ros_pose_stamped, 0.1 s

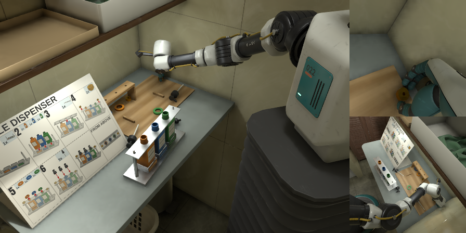R 233 -796 29, 0 0 -100, -26 -96 0, 30, tips 15 24 124, 24 69 125, 6 69 125, -10 40 66, -21 39 60. Base. Camera 496 440 808, -20 -75 -63, -97 26 0
pose: {position: {x: 0.2334, y: -0.7962, z: 0.0290}, orientation: {x: 0.991, y: -0.133, z: 0.001, w: 0.001}}
gripper: {position: 0.0300}
thumb: {thumb_x: 0.0149, thumb_y: 0.0241, thumb_z: 0.1242}
index: {index_x: 0.0236, index_y: 0.0694, index_z: 0.1253}
middle: {middle_x: 0.0061, middle_y: 0.0689, middle_z: 0.1254}
ring: {ring_x: -0.0098, ring_y: 0.0400, ring_z: 0.0662}
little: {little_x: -0.0213, little_y: 0.0390, little_z: 0.0597}
base: {forward: 0.0000, left: 0.0000, turn_left: 0.000}

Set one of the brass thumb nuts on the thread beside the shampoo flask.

pose: {position: {x: 0.2337, y: -0.7955, z: 0.0242}, orientation: {x: 0.991, y: -0.133, z: 0.001, w: 0.002}}
gripper: {position: 0.0295}
thumb: {thumb_x: 0.0149, thumb_y: 0.0242, thumb_z: 0.1242}
index: {index_x: 0.0236, index_y: 0.0693, index_z: 0.1249}
middle: {middle_x: 0.0068, middle_y: 0.0691, middle_z: 0.1255}
ring: {ring_x: -0.0097, ring_y: 0.0405, ring_z: 0.0654}
little: {little_x: -0.0208, little_y: 0.0386, little_z: 0.0600}
base: {forward: 0.0001, left: -0.0001, turn_left: 0.000}
